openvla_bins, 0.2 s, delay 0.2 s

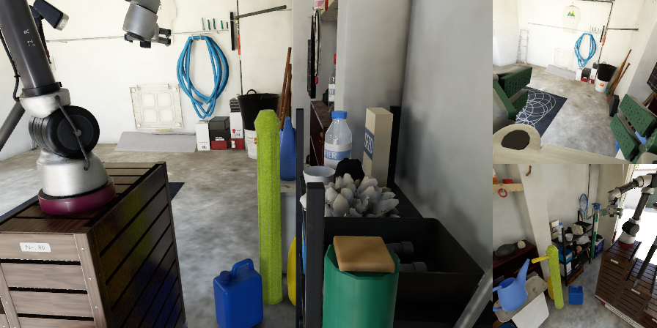R -344 -451 1187, -17 -22 96, 98 5 18, 112. Camera 1208, -5 -95 -31

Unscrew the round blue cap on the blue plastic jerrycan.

146 164 142 107 132 134 255
